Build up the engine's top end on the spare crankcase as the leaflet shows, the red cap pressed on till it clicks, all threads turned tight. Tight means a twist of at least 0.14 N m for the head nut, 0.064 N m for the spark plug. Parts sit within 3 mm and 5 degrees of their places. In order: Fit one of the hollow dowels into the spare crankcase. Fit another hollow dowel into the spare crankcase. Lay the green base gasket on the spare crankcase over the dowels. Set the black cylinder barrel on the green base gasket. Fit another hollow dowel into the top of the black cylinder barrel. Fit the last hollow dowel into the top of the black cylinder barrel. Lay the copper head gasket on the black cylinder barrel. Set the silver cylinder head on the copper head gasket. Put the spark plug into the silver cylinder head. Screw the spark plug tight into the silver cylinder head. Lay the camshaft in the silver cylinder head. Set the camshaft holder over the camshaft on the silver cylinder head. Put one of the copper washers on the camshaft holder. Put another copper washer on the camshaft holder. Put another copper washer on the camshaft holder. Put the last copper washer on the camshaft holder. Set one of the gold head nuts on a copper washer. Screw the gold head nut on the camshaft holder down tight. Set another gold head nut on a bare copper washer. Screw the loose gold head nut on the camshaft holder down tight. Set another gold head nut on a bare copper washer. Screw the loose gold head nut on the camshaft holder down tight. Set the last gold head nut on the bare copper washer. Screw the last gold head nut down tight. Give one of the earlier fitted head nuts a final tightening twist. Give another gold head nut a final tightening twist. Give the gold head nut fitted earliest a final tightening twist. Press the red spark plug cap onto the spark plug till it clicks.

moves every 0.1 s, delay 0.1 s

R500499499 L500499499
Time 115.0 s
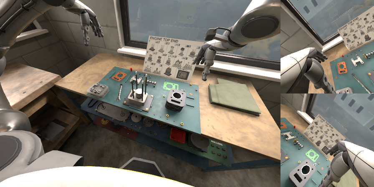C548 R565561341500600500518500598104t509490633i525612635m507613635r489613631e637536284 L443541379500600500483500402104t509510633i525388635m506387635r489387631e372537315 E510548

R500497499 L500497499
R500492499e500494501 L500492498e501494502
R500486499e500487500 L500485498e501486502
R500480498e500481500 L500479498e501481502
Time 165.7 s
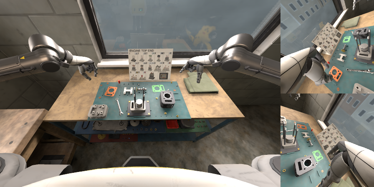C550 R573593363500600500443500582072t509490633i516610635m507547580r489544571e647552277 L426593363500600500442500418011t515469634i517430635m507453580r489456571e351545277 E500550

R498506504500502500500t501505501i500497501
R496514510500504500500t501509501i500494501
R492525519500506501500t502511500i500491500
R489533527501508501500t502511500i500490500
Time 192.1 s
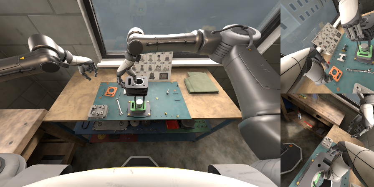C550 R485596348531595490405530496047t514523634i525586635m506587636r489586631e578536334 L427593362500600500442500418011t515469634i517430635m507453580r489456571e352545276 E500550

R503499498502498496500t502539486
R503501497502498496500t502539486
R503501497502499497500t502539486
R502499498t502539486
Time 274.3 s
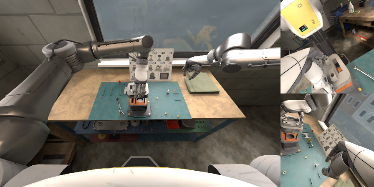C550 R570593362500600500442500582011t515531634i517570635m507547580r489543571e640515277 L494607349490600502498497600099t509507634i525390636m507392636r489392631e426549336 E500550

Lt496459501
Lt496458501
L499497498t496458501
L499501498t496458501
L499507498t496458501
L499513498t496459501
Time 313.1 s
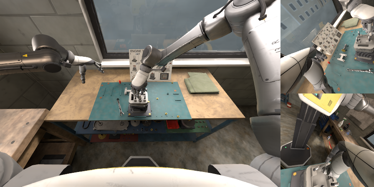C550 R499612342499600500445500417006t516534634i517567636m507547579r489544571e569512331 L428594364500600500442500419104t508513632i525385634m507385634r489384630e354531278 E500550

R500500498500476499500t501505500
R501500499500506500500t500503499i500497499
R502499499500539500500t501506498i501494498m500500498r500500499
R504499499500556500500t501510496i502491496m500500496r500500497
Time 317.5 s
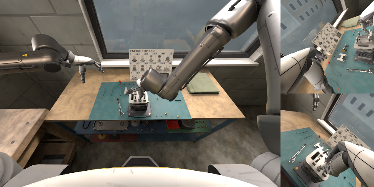C550 R499612342499600498496502600000t517539634i517561635m507547570r489545562e562499326 L427594364500600500442500419104t508513632i525385634m507385634r489384630e354530278 E500550

R499499499502468499500t500499500i500500499e529505500
R503500500501446500500i500500499
R505499500500440500500i500502500e557510493
R504499500500440501500t500499500e547508491
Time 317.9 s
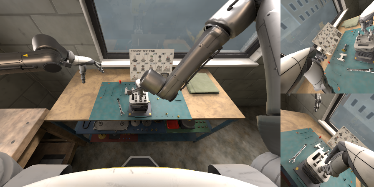C550 R499612342501600500454501589001t516537634i518561634m507547571r489545563e579502325 L428594364500600500442500419104t508513632i525385634m507385634r489384630e354531279 E500550

R501499499500440501500t500499500i500503501
R500499498499440501500t500498499
R501499499499440501500
R502499500499441501500t500499500m500500502r500499502
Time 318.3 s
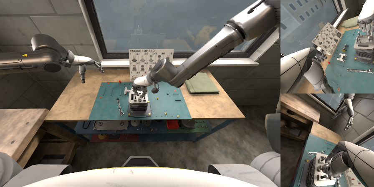C550 R499612342501600501400501510004t516535634i518564635m507547571r489545563e587504323 L428594364500600500442500419104t508513632i525385634m507385634r489384630e354530278 E500550

R502499500499441500500
R502499499499440500500i499501500m500501504r500499505
R501499499499444500500t500499500i499502500m499501504r500500505
R500499499498465499500m499501504r500500505
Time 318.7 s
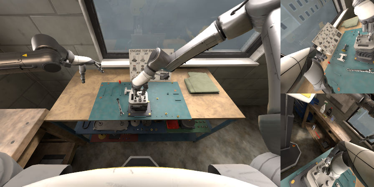C550 R499612342499600502421500439005t516535634i517565635m507548574r489543566e576510328 L428594364500600500442500419104t508513632i525385634m507385634r489384630e354530278 E500550

R501499499499487499500r500500504
R502499498m500500502
Rm500500502
hold
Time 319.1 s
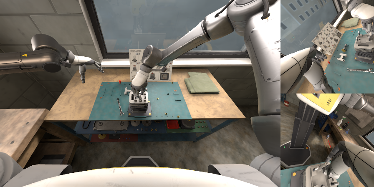C550 R499612342500600501435500424007t516534634i517567635m507548577r489543571e573510329 L428593364500600500442500419104t508513632i525385634m507385634r489384630e354530278 E500550

Rm500500502
R500499499500493500500
R500499499500482500500m500499501
R500500498500474500500t500502500i500499500m500499501
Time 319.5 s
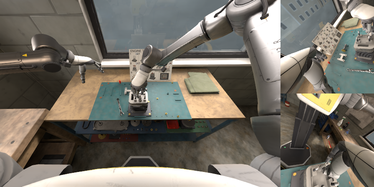C550 R499612342500600501441500419007t516534634i517567635m507548579r489543571e570511330 L428594364500600500442500419104t508513632i525385634m507385634r489384630e354530278 E500550

R500500498500470499500t500504501i500497501
R501499499499489499500
R501499499500524500500t501504500i501496500
R503500498500550500500t500503499
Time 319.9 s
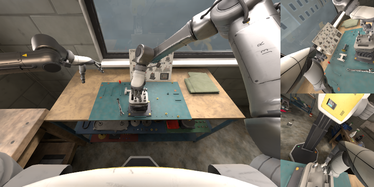C550 R499612342500600500460500408002t516537635i517564636m507547580r489543571e569512331 L428594364500600500442500419104t508513632i525385634m507385634r489384630e355530278 E500550

R504499498500559500500t501508498i501492498m500500498r500500499
R503498498500560501500t501512497i501489497m500500496r500500497
R501498498501560501500t501512496i501488496
R501499499501560501500t501512496i502488496m500500497r500500497
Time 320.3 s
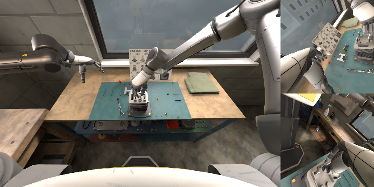C550 R498612342501600500405501469000t517540634i517562636m507547577r489543569e584507325 L428593364500600500442500419104t508513632i525385634m507385634r489384630e353530278 E500550

R501498498501559501500t501511497i502490497m500500497r500500497
R501498498501560501500t501510497i501492497m500500497r500500497
R501499498501560500500t501511497m500500497r500500497
R501498498501560500500t501510497i501495498m500500497r500501497
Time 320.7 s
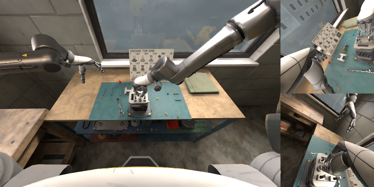C550 R499612342500600499415501553000t516538635i517560635m507547574r489543566e584503323 L427593364500600500442500419104t508513632i525385634m507385634r489384630e353530278 E500550

R500498497501559500500t501508498m500500497r500501497e455495509
R500499497501559499500t501508498m500500497
R500499498501559499500t501509497m500501498r500501499e433490504
R500499498502536498500t500505499i500497499m500501500
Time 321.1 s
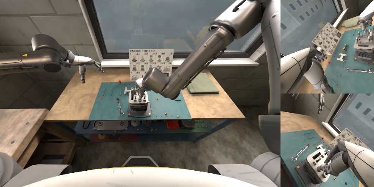C550 R499612342499600498486502599000t517539635i518561635m507547571r489544563e564500326 L427594364500600500442500419104t508513632i525385634m507385634r489384630e354530278 E500550

R500498498502495498500t500500499i499500500m500500501r500500501
R502499499501465499500t500499500
R505500499500454500500t500498500i500501500m500499501e549509498
R505499499500462500500t500498500e538507496
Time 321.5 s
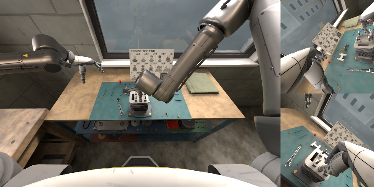C550 R499612342500600500474500597001t516538634i517561635m507548571r489545563e574501326 L428594364500600500442500419104t508513632i525385634m507385634r489384630e355531279 E500550

R502499499500481501500i501502500e520504498
R499499498500494501500t499496500i500504500
Ri500504499
Ri499503500m500500502r500499502
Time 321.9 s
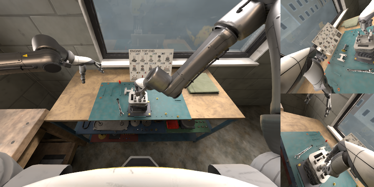C550 R499612342500600500450500587005t516535635i518565635m507547572r489545563e577502325 L427594364500600500442500419104t508513632i525385634m507385634r489384630e354531278 E500550

R502502500500502501500i499502500r500499504
R503506500499506502500t500497500i499504501m500500502r500499506
R502508499498508503500i499503500m500500502r500500505
R501509499499509503500m500500502r500500504
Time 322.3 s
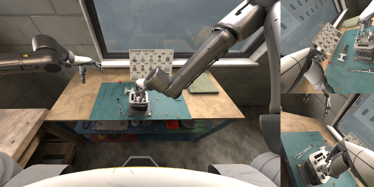C550 R499614342498600498456500590011t515531635i517570636m507547574r489543569e578505326 L428594364500600500442500419104t508513632i525385634m507385634r489384630e354531278 E500550

R500509499499509503500m500500502
R500509499499509503500m500500502
R501507499500507502500t501505500i500497500m500500505
Rt501506500i500495500
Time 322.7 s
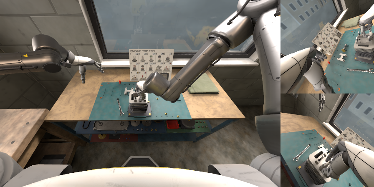C550 R499618342494600497467501594012t515531635i516570635m507547576r489543571e578511329 L428594364500600500442500419104t508513632i525385634m507385634r489384630e354531278 E500550

R501500499500501501500t501506500
Rt500501500i500495500
Ri501495500
Ri501495500
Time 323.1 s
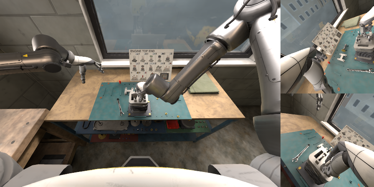C550 R499619342493600498469500595005t516534635i517565636m507547580r489543571e578511329 L428594364500600500442500419104t508513632i525385634m507385634r489384630e354531278 E500550

Rt500504499i500498499
Rt501512497i501492497m500500499r500500499
Rt502520494i502485494m500500496r500500497
Rt503524491i504480492
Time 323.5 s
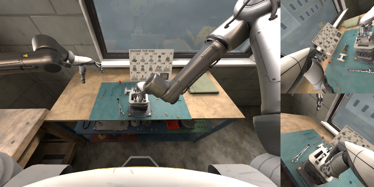C550 R499619342493600498469500595003t516535635i517563635m507547579r489543570e578511329 L428594364500600500442500419104t508513632i525385634m507385634r489384630e354531278 E500550

R501499499500505500500t503523492r500500497
R501499499500514500500t502523492m500500497r500500497e484497502
R500499499500521500500t502522492m500500497r500500497
R500499498500524500500t503523492m500500497r500500497e482507506
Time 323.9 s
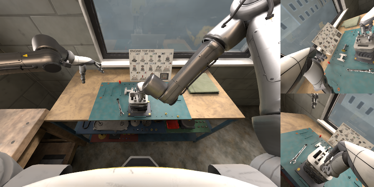C550 R499618342493600499486500599002t516536634i520562635m507547575r489543566e573511330 L427594364500600500442500419104t508513632i525385634m507385634r489384630e353531278 E500550

R500499498501524499500t503523492m500500497r500501497e486513508
R500499498500524499500t503523492m500500497r500501497
R500499498500524500500
R499499498501524500500t504523492m500500497r500501498e473499502
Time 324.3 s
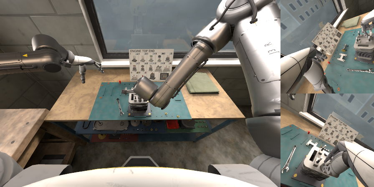C550 R499618342493600501520501598002t516536634i520562635m507547571r489544562e566514332 L428594364500600500442500419104t508513632i525385634m507385634r489384630e354530278 E500550

R499499498501524500500
R499499498500524499500
R499499499500519499500t504522492i501480491m500501498r499501499
R499499499500510500500
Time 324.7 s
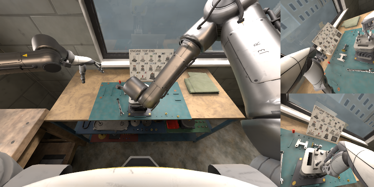C550 R499618342494600503550500587002t516537634i520562636m507547569r489545561e557514333 L428594364500600500442500419104t508513632i525385634m507385634r489384630e354530278 E500550

Rt502511496i500489496m500501500r500501500
R500499499t500499500i499500500m500499501r501499501
Ri500501500
hold
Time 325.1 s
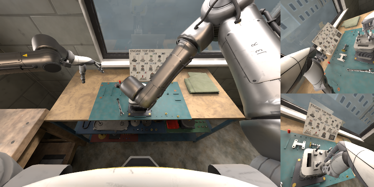C550 R499618342494600504552500585005t516535635i520564636m507547569r490545562e557515332 L428594364500600500442500419104t508513632i525385634m507385634r489384630e354530278 E500550

Rt500500499i501500500
Rt500499500i500501500
Rt499495500i499504500m500500501
Ri498506499m500500506r500499504
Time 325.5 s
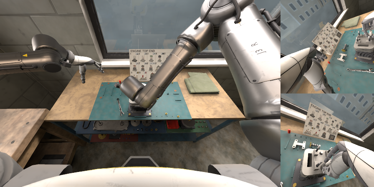C550 R499618342494600504552500585007t516533634i520566636m507547569r490545562e557515332 L428594364500600500442500419104t508513632i525385634m507385634r489384630e354530278 E500550

Ri497505500m500500507r500499506
Rt500499500m500500507r500499506
Ri498500500m499500506r500499506
Rt500501500m499500502
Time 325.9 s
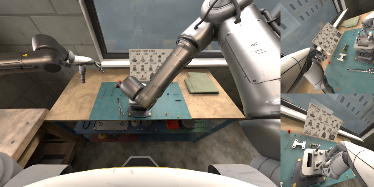C550 R499618342494600503552500585013t515530634i517571636m507547577r490544568e557515332 L428594364500600500442500419104t508513632i525385634m507385634r489384630e354530278 E500550

Rm500500502
Rm500500502
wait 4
R502499499m500501500
hold
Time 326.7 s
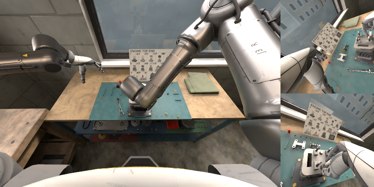C550 R499618342494600504552500585011t515531634i517570635m507547580r490543571e557515332 L428594364500600500442500419104t508513632i525385634m507385634r489384630e354530278 E500550

hold
hold
R501499499500482500500
R501499500500463500500e531498498
R503499500500455500500
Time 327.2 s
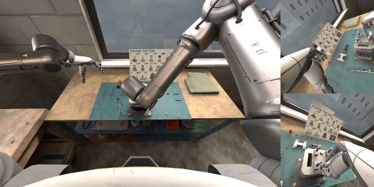C550 R499618342494600502537500593012t515531634i517570635m507547580r490543571e564514332 L428594364500600500442500419104t508513632i525385634m507385634r489384630e354530278 E500550

R503499500500455501500e547501494
R502500499500455501500
R502499499500455501500e546502490
R502499500500455501500
